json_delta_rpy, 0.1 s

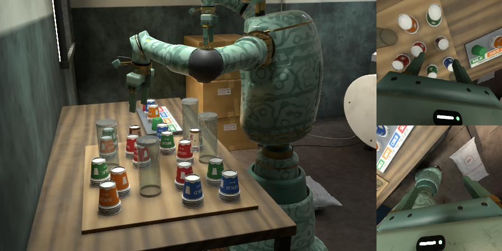R 350 -263 327, 0 0 -100, 0 -100 0, 110. L 463 352 176, 18 -12 -98, -13 -99 9, 69. Base. Camera -35 1534 519, 25 -92 -31, -97 -26 -2

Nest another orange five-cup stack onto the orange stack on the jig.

{"left": {"position": {"x": -4.6, "y": 21.0, "z": 1.8}, "rotation": {"roll": 0.4, "pitch": 1.1, "yaw": 3.8}}}
